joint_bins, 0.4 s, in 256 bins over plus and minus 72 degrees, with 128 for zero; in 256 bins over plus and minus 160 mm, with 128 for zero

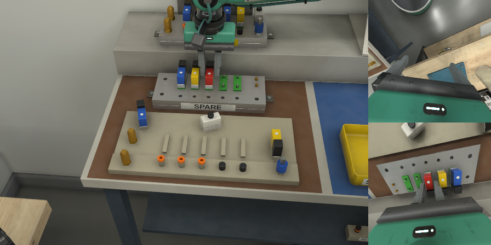R joints 85 44 -93 78 -93 83 -90, 689 -319 56, 0 0 -100, 82 57 0, 23. L joints 70 58 -51 117 -90 114 -125, 497 316 220, 0 0 -100, 0 100 0, 110. Torso joints 678. Base. Camera 226 255 636, 49 -50 -72, -75 -66 -5

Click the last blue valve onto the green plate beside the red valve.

129 128 128 128 128 129 128 75 128 128 128 128 128 128 128 255 128 128 128 128
